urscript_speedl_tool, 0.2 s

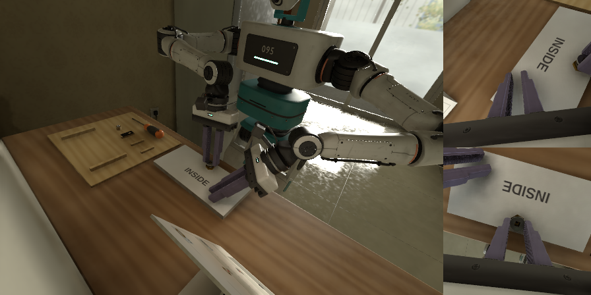R 11 392 495, 2 99 -15, -84 10 54, 27. L 27 404 366, -70 71 0, 0 0 100, 16. Base. Camera 438, 6 57 82, 99 -11 0

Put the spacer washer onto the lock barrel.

speedl(in_tool([0.006, -0.004, 0.004, 0.00, 0.00, 0.00]), a=5) # right
rq_move(211) # right
speedl(in_tool([0.000, 0.000, 0.000, 0.00, 0.00, 0.00]), a=5) # left
rq_move(223) # left
set_base([0.000, 0.000, 0.00])
